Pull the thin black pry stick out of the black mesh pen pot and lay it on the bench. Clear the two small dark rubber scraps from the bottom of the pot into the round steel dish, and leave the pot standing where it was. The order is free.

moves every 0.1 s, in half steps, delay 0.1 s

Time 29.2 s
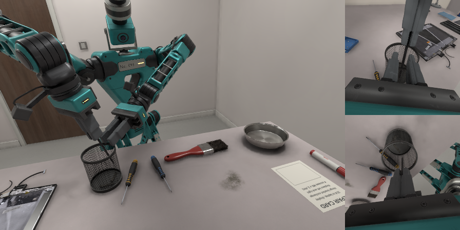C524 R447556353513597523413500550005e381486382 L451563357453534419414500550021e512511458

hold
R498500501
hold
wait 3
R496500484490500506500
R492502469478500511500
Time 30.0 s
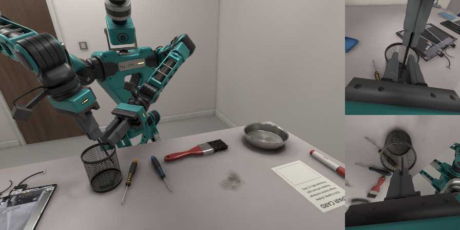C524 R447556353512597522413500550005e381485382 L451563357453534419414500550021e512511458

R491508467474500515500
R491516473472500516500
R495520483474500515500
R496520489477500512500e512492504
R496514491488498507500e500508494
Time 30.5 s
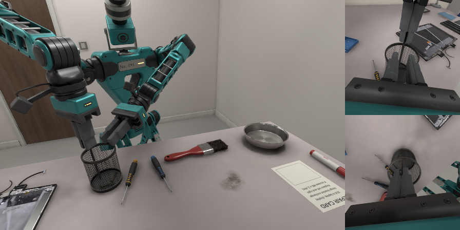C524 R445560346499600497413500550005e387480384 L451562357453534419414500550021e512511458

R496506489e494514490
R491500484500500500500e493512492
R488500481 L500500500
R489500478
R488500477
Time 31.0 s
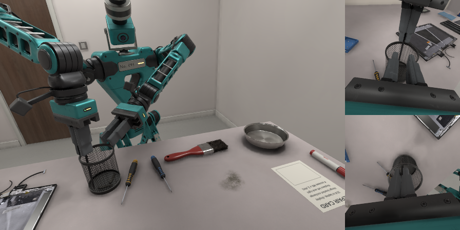C524 R443561342497600494413500549005e385483383 L451562357453534419414500550021e512510458

R488500477
R487500477
R487500479
R488500477498500501500
R488500477
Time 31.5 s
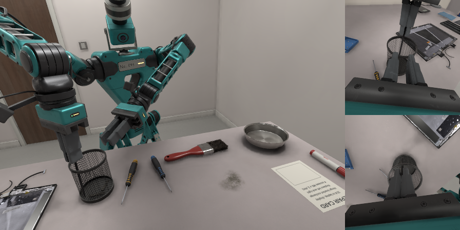C524 R439561336497600494413500549005e385485381 L451562357453534419414500550021e512510458

R488500477
R489500478
R493500483
R512496504504500499500
R535494527509500496500
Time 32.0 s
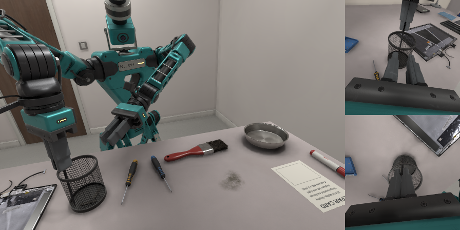C524 R437561331497600494413500549005e385486380 L451562357453534419414500550021e512510458

R547496535509500494500
R545500531507500495500
R526500517
hold
hold
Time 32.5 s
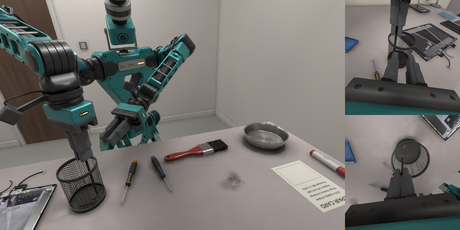C524 R446560337500600500413500549005e390485380 L451562357453534419414500550021e512510458

R500500500
R500500500
R497500499500496496500
R492500497499492492500
R490506496498492490500
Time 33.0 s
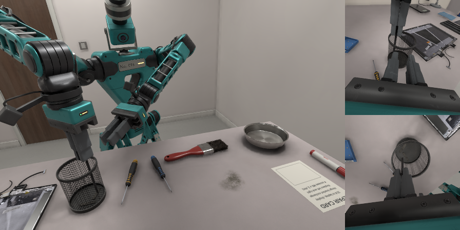C524 R446560337503600500412503547005e387486380 L451562357453534419414500550021e512510458

R492510497501492491500
R495512498
R497508499
R497504499500502504500
R496500500499504507500
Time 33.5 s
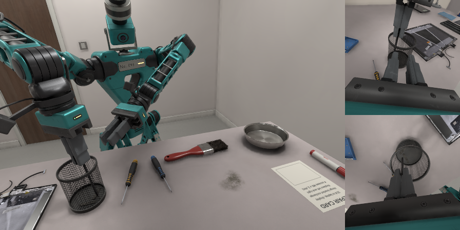C524 R444562336506600500410505544005e384488380 L451562357453534419414500550021e512510458

R494500500499506507500
R492500501500506506500
R492498501501506504500
R493500503501506504500
R494500502
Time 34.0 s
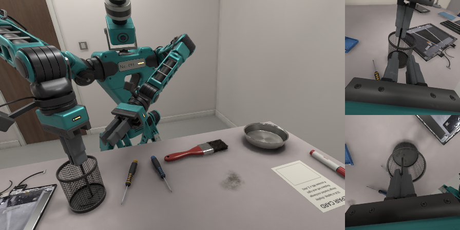C524 R442562337501600500413501549005e386487380 L451562357453534419414500550021e512510458

R498498501
R502492499
R504488499
R511492506
R516496513
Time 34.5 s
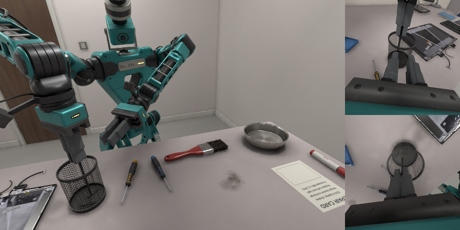C524 R443560337501600500413500549005e387486380 L451562357453534419414500550021e512510458

R511500511
hold
hold
hold
R487496488504506499500
R472494479507512497500
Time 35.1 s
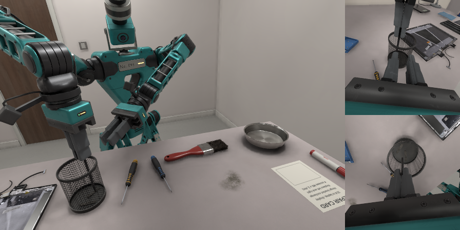C524 R444560338501600501413500550005e387486380 L451562357453534419414500550021e512510458

R466504475510512494500
R469514478509510494500e478528489
R481512486506508498500
hold
hold
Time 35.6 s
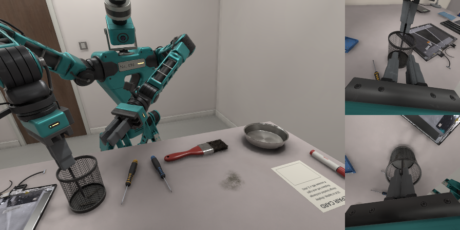C524 R437562333505600508418500558005e383490379 L451563357453534419414500550021e512511458

hold
hold
R501504502
R501506504
R505506507
R508502510
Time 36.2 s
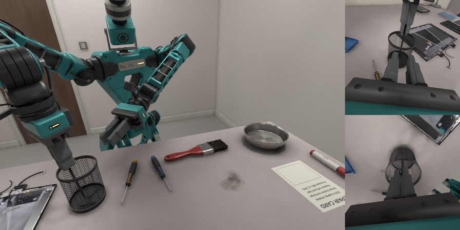C524 R438562334505600507418500558005e383490379 L451562357453534419414500550021e512511458

R508500510
R505500507
R502498506
R505496507
R505492507
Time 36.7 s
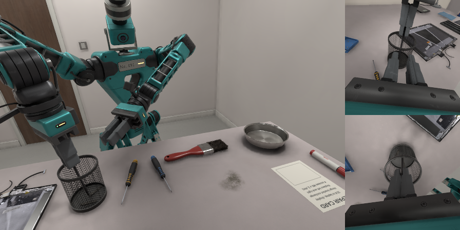C524 R439562336505600507418500558005e383489379 L451562357453534419414500550021e512511458

R506488509
R506486509
R506486509
R509484511
R510484513
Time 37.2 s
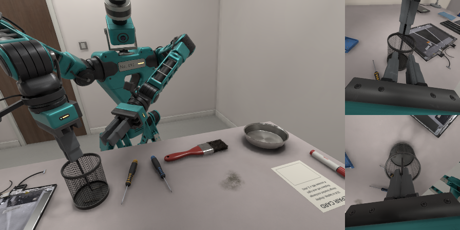C524 R441559338505600507418500558005e383487380 L451562357453534419414500550021e512511458

R510484515
R510486515
R510488515
R510490515
R510492513
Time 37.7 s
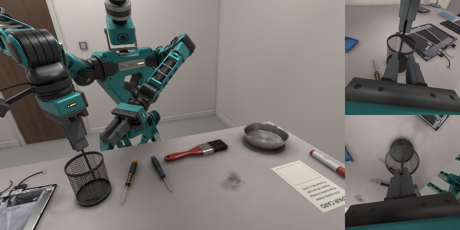C524 R444555342505600507418500558005e384485382 L451562357453534419414500550021e512511458

R509496511
R505498507
hold
hold
R503500503
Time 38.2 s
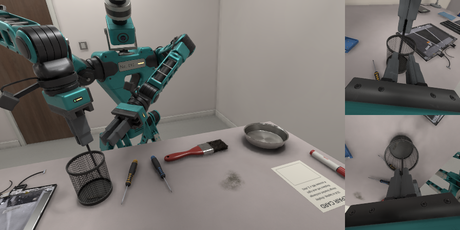C524 R445554344505600507418500558005e384484382 L451562357453534419414500550021e512511458

R507498506
R508498510
R509498511
R509498511
R508500510
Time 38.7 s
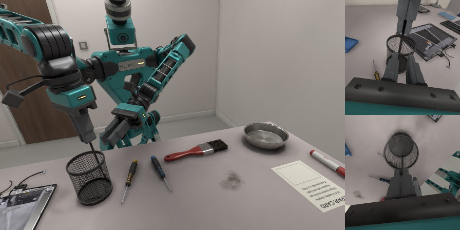C524 R447553346505600507418500558005e385483383 L451562357453534419414500550021e512511458

R505500507
hold
hold
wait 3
R503500501
hold
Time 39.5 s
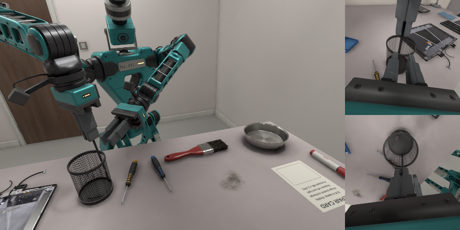C524 R448553348505600507418500558005e385482383 L451562357453534419414500550021e512511458

hold
hold
hold
R501498502
R501496502
R499496498
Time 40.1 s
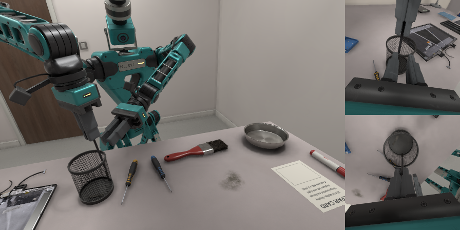C524 R448553348505600507418500558005e385482383 L451562357453534419414500550021e512511458

R494498490503500497500
R489504483507500495500
R485518480510500494500
R486534482513500490500
R490540485515500490500
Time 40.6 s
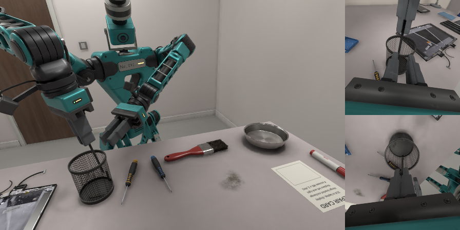C524 R445556344510598515418500557005e383487380 L451562357453534419414500550021e512510458

R491538489513500490500
R496522495
R499506498501500497500
hold
hold
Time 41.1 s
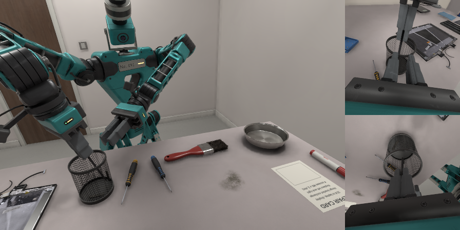C524 R444562342515597521418500557005e382492378 L451562357453534419414500550021e512510458

R501504502 L500498496500506500500
R501506504 L504498490500510500500
R504506505 L510498487500510500500
R504502505 L509498490500510500500
R502498506 L506500493
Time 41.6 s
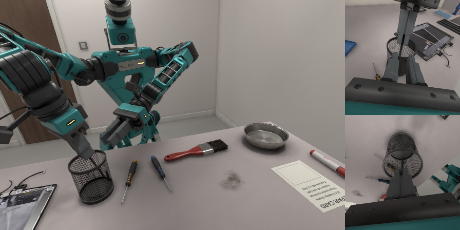C524 R445563343515597521418500557005e382492378 L453562355447534423418500557021e517520458

hold
R501494502
R501490504 L500500500
R503488503
R503488503
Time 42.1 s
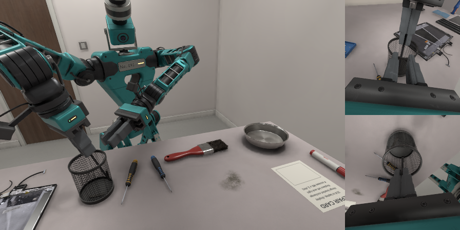C524 R445561344515597521418500557005e382491379 L453562355446534423418500557021e517521458

R503486503
R501486504
R501486504
R501488504
R503488503
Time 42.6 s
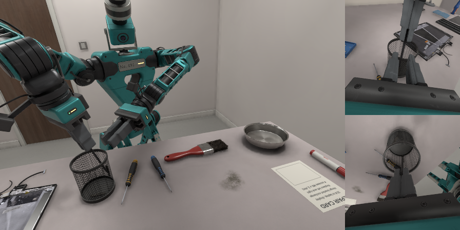C524 R446557345515597521418500557005e382489379 L453562354446534423418500557021e517521458

R503486503
R503486503
R501486502
R501488502e497502499
R501488504
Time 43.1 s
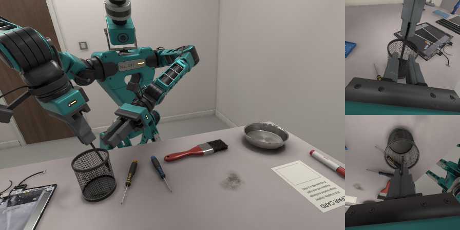C524 R447553346515597521418500557005e382488380 L453562355446534423418500557021e517521458

R501488504
R503486503
R503486503
R503488503
R501488504
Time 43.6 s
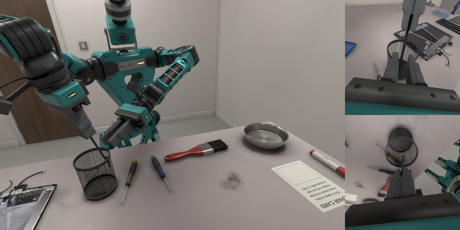C524 R447550347515597521418500557005e382487381 L453562354446534423418500557021e517521458

R501486504
R501486504
R503488503
R503488503
R501486504
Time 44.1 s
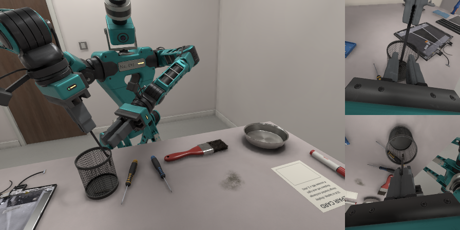C524 R448546348515597521418500557005e382486382 L453562354446534423418500557021e517521458

R501486504
R501488504
R503488503
R503486503
R501486502
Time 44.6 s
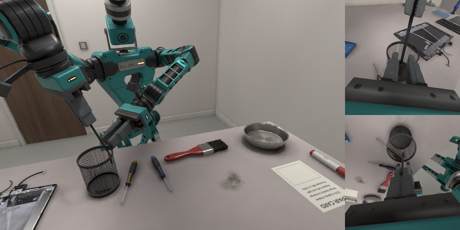C524 R448542348515597521418500557005e383484383 L453562354446534423418500557021e517521458

R501488502
R503490503
R503490503
hold
hold
